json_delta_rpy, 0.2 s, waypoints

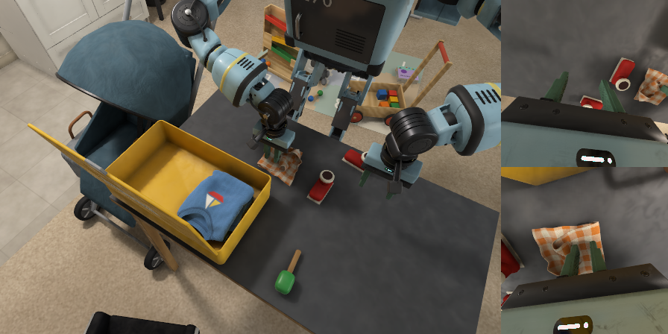R 403 2 32, 1 2 -100, 1 -100 -2, 21. L 426 304 142, 1 0 -100, 0 -100 0, 58. Base. Camera 927 246 806, -48 -30 -82, -53 85 0

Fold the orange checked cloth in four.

{"right": {"position": {"x": -0.2, "y": 1.6, "z": -6.2}, "rotation": {"roll": 4.3, "pitch": 0.0, "yaw": 0.0}, "grip": 0.13}, "left": {"position": {"x": -0.1, "y": 0.1, "z": -0.3}, "rotation": {"roll": 0.0, "pitch": -0.1, "yaw": 0.0}}, "base": {"forward": 0.4, "left": 0.5, "turn_left": 0.0}}
